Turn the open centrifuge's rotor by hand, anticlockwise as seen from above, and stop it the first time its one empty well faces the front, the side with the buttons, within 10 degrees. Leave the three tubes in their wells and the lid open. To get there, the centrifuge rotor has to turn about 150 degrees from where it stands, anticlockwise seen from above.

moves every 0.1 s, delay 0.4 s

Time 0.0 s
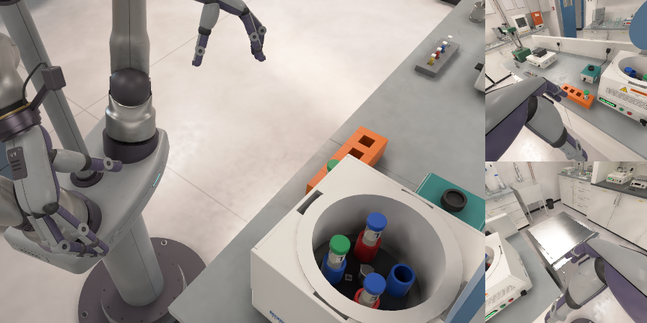C551 R446633334556581517489528405106t516488636i528615637m506616638r482616634 L490634424502591459404490473106t517512636i528385637m505384638r482384634

hold
Rt508504502i500504499m500501500
Rt541529501i502517492m500512499r500505499
Rt564562486i503527485m500527494r498516494
Rt556590463i504538472m500542482r497530486
Rt513597448i503527477m500540477r497530483
Rt486569459i502515485m500524483r497528478
Rt478537478r499511491
Rt489511493i500498503m500501499r500505496
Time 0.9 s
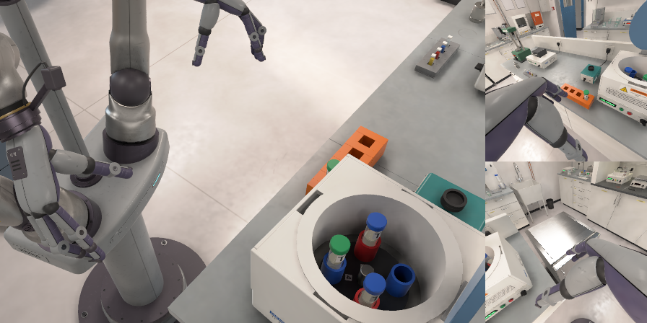C551 R446633334556581517489528405100t555512636i530630631m506628637r482621632 L490634424502591459404490473106t517512636i528385637m506384638r482384634

Rt495494506i497473523m500481514r501489510
Rt491477513i493437534m500422524r505447524
Rt480461513i491412526m500388501r509397506
Rt467451501i493426509m500396469r509392471
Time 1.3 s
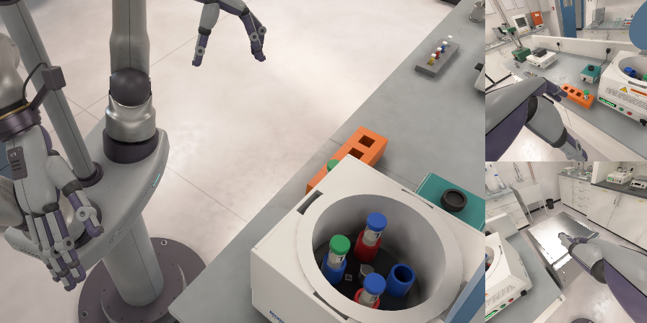C551 R446633334556581517489528405036t570608585i533657608m505666616r478656611 L490634424502591459404490473106t517512636i528385637m505384638r482384634

Rt470460494r506429460
Rt479474493
Rt490489494i500496499m500494490r500494490
Rt494498497i500496499r500496491
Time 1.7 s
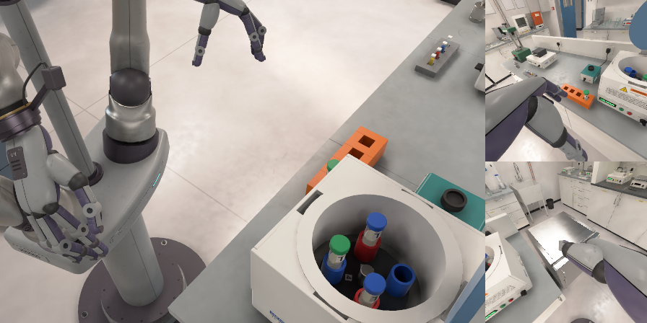C551 R446633334556581517489528405000t556591597i527600641m505596640r483604636 L490634424502591459404490473106t517512636i528385637m505384638r482384634

R506500499498498500500t498499498
R516500499496495501500t498498498i500496499
R526500499493492502500r500500498
R535500498490488501500t498499499
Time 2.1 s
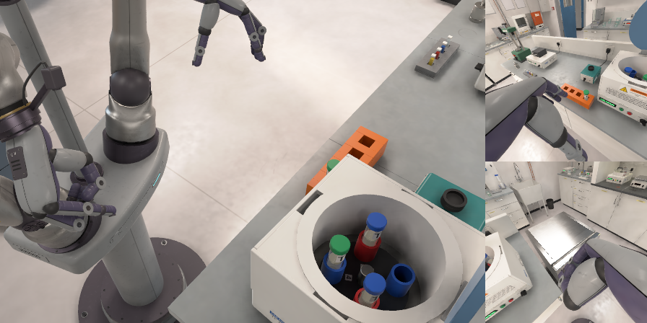C551 R446633334556581517489528405000t527551591i523557639m505538601r489533596 L490634424502591459404490473106t517512636i528385637m505384638r482384634

R539500497488486501500
R539501498488487501500
R539501498487487501500
R539501498487486501500
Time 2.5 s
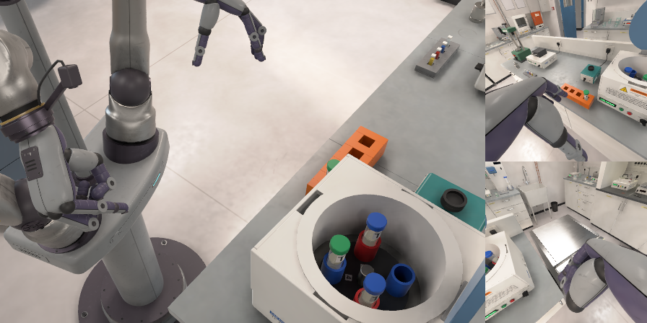C551 R452633334553583516496522403000t524549589i522553637m505536599r489530589 L490634424502591459404490473106t517512636i528385637m506384638r482384634

R538501498488486501500
R537501498488486501500
R537502498488486501500
R536502498488487501500
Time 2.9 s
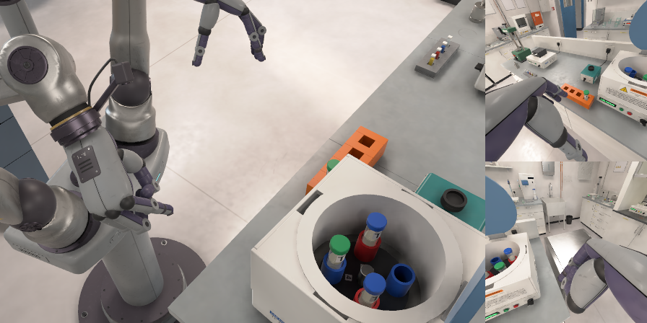C551 R469634333548587512515505401000t523549589i522552637m506536598r489531588 L490634424502591459404490473106t517512636i528385637m506384638r482384634

R536502498487487501500
R535502499488486501500
R534502499488486501500
R533503499488486501500
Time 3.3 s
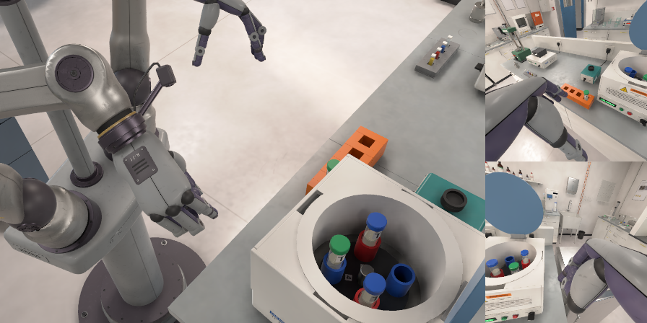C551 R485635331544590506536489407000t523549589i522552637m506536598r489531588 L490634424502591459404490473106t517512636i528385637m505384638r482384634

R532503499488486501500
R533504498488486501500
R531504499488487501500
R530504499488487501500
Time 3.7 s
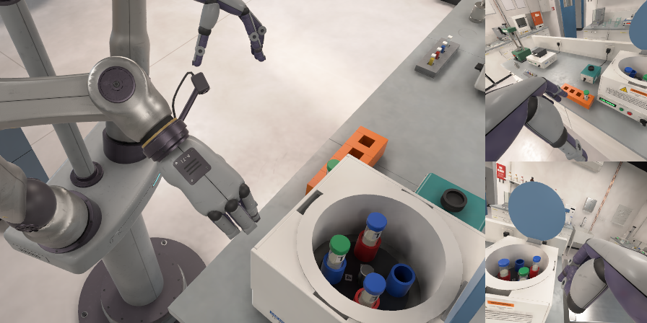C551 R499636330541591500552476418000t523549589i522552637m506536598r489531588 L490634424502591459404490473106t517512636i528385637m506384638r482384634

R529504499488487501500
R526504499489488501500
R520503499492490500500
R515502499494493500500
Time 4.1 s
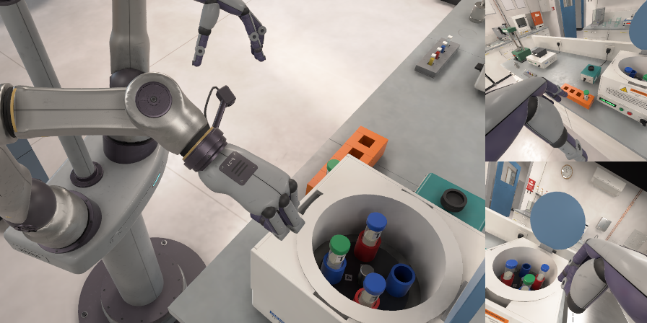C551 R514638329539592490570464439000t523549589i522552637m506536598r489531588 L490634424502591459404490473106t517512636i528385637m506384638r482384634

R509501499496496500500
hold
hold
hold
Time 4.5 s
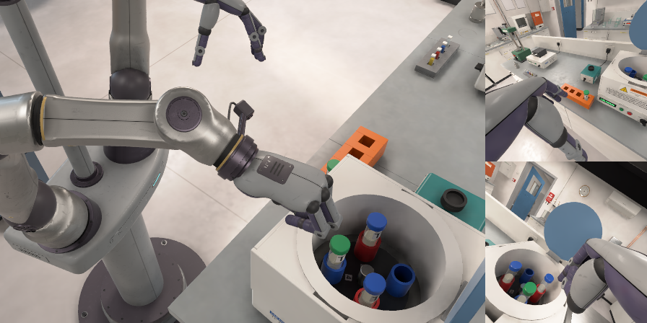C551 R525639329539590483580457458000t523549589i522552637m505536598r489531588 L490634424502591459404490473106t517512636i528385637m505384638r482384634

R505505497
R511512494
R517524490501500501500
R519532488
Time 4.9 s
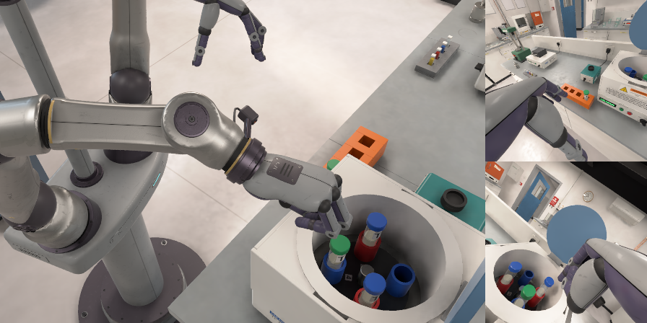C551 R527640328540590481582456463000t523549589i522552637m506536598r489531588 L490634424502591459404490473106t517512636i528385637m506384638r482384634

R517536490
R512533493
R507526495500499500500
R505521496
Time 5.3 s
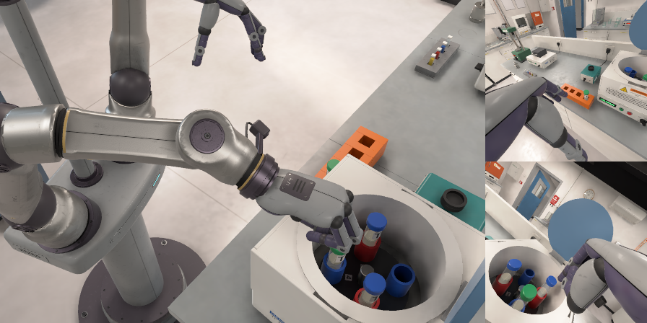C551 R533647325539590482582457462000t523549589i522552637m505536598r489531588 L490634424502591459404490473106t517512636i528385637m506384638r482384634

R505515496501500500500
R506511494
R508506492
R509502491
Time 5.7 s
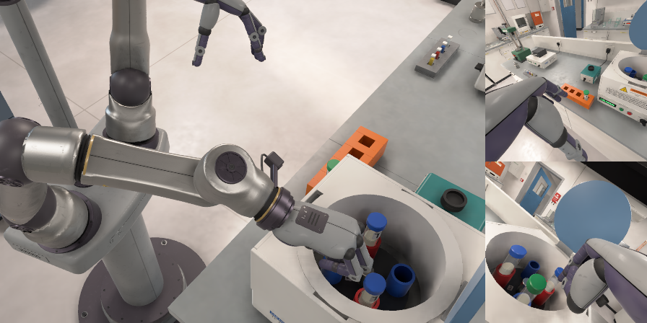C551 R537660322539590483582457463000t523549589i522552637m506536598r489531588 L490634424502591459404490473106t517512636i528385637m506384638r482384634

R510500492
R512499493
R515500494
R517500495
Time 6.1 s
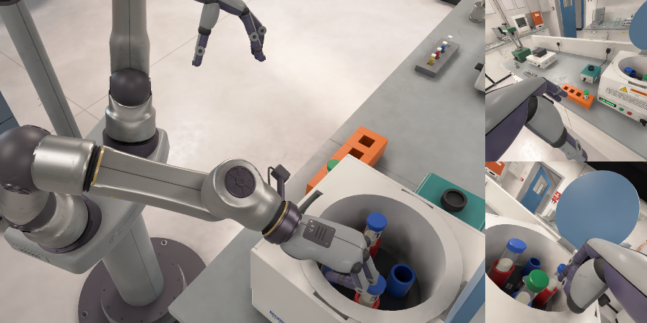C551 R540664319539591483582458462000t523549589i522552637m505536598r489531588 L490634424502591459404490473106t517512636i528385637m506384638r482384634

R521499497
R525499501i500502501
R525500506
R524500510
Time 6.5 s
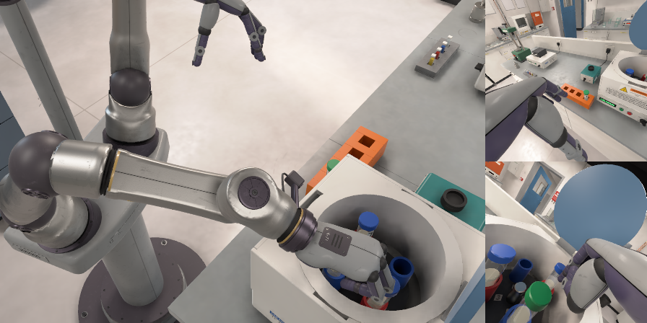C551 R546664317539591483582458462000t523549589i522550637m505536598r489531588 L490634424502591459404490473106t517512636i528385637m506384638r482384634

R521499515i500502501
R519499519
R514499521
R510500524
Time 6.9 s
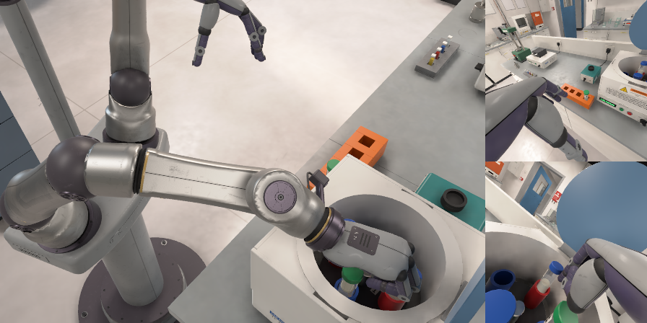C551 R556664318539591484583458462000t523549589i522551637m506536598r489531588 L490634424502591459404490473106t517512636i528385637m505384638r482384634

R505500526
R501500526
R497499522
R495500517
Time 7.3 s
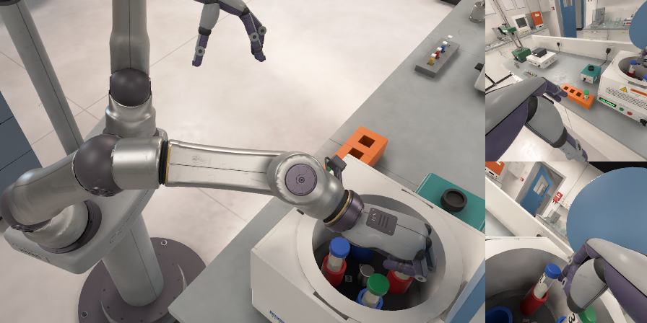C551 R563664326539591483582458462000t523549589i522552637m506536598r489531588 L490634424502591459404490473106t517512636i528385637m505384638r482384634

R495501512
R496500507i500499500
R497500503
Ri500498499
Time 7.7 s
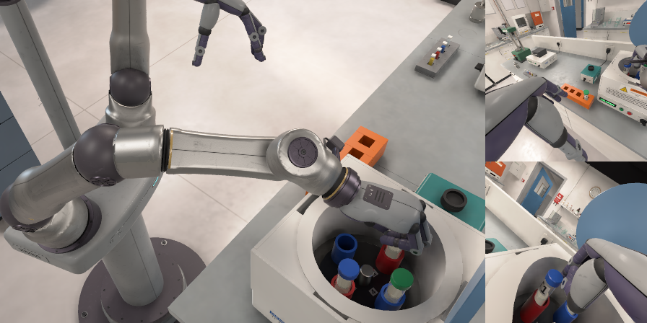C551 R563664336539591483582458462000t523549589i523553638m506536598r489531588 L490634424502591459404490473106t517512636i528385637m506384638r482384634

hold
hold
R502496496
R502490492i500499500
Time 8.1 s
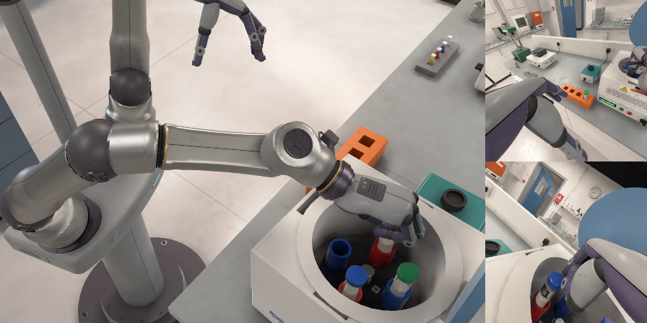C551 R561664339539591483582458462000t523549589i523553637m506536598r489531588 L490634424502591459404490473106t517512636i528385637m505384638r482384634

R499480492
R493470495
R480465501i500501500
R467463506499500501500
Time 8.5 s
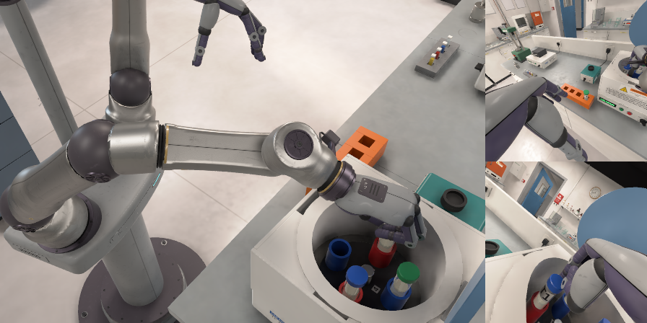C551 R562663337539591483582458462000t523549589i522551637m506536598r489531588 L490634424502591459404490473106t517512636i528385637m506384638r482384634

R458466510
R455472512i500499500
R454475513i500498500
R457478512i500499500
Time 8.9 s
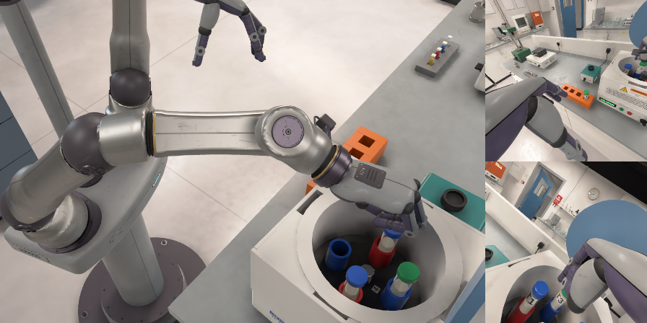C551 R556650336539591483582458463000t523549589i522551637m505536598r489531588 L490634424502591459404490473106t517512636i528385637m505384638r482384634

R467483509i500501500
R478489506
R490495503
hold
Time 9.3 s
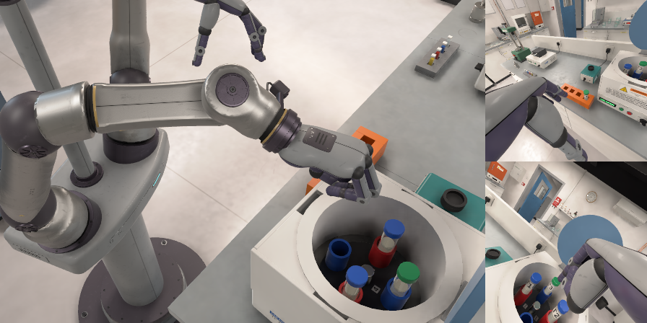C551 R537638342539590482583457463000t523549589i522550637m506536598r489531588 L490634424502591459404490473106t517512636i528385637m506384638r482384634

hold
R500500501
Ri500501500
Rt500501505i501510503m500503504r500500501
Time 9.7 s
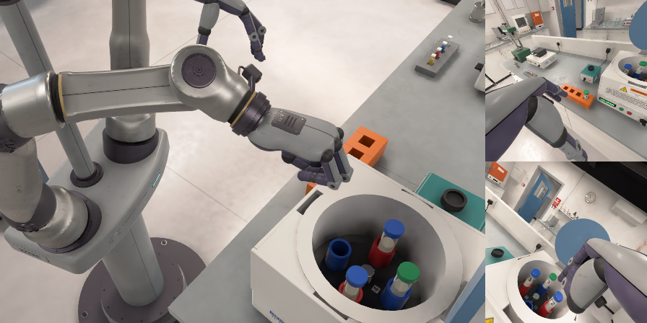C551 R529633344538591482583458463000t523549589i522552637m505536598r489531588 L490634424502591459404490473106t517512636i528385637m506384638r482384634

Rt498491532i503530506m500514520r500505510
Rt495465547i504544504m500542536r498527536
Rt493444540i505551498m500561535r496559545
Rt496450519m500556520r494571533
Rt498470501i502518496m500535506r495553513
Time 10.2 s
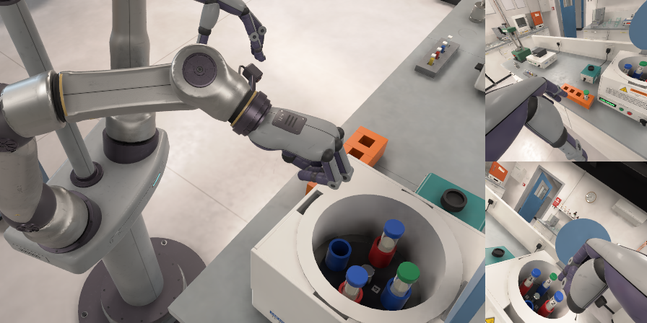C551 R529633344538591483583458463000t523549589i523554638m506536599r489531588 L490634424502591459404490473106t517512636i528385637m506384638r482384634

Rt500487497i501507498m500519500r498526501
Rm500513499r499513498
Rr499510498
Rr499508499
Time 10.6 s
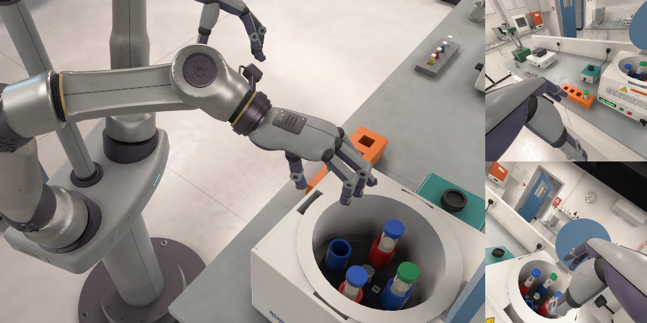C551 R529633344538591483583458463092t517496638i528611639m506599639r484593636 L490634424502591459404490473106t517512636i528385637m506384638r482384634

hold
Rr500501500
hold
hold
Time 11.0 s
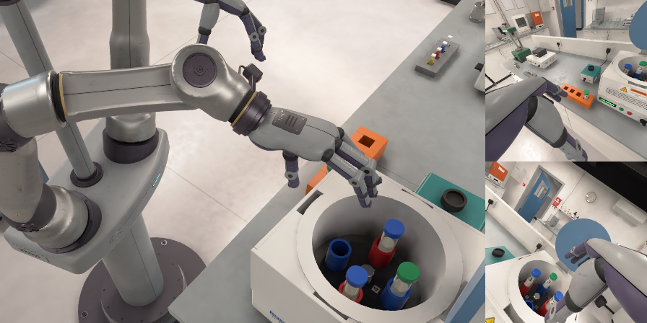C551 R529633344538591483583458463106t517488636i528615637m506615638r483614634 L490634424502591459404490473106t517512636i528385637m505384638r482384634

hold
hold
hold
hold
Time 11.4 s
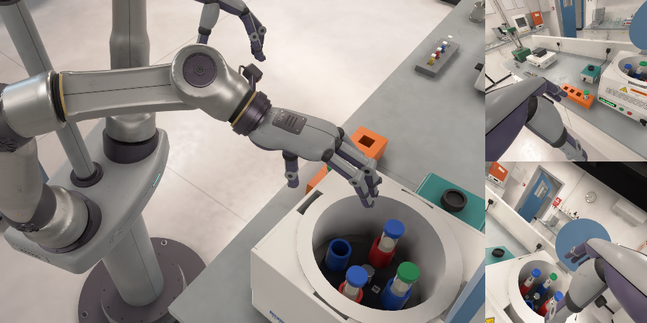C551 R529633344538591483583458463106t517488635i528615637m505616638r482616634 L490634424502591459404490473106t517512636i528385637m506384638r482384634

hold
hold
hold
hold
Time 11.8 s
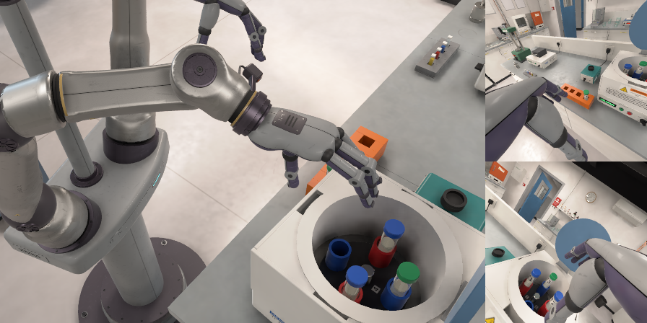C551 R529633344538591483583458463106t517488635i528615637m505616638r482616634 L490634424502591459404490473106t517512636i528385637m505384638r482384634

done
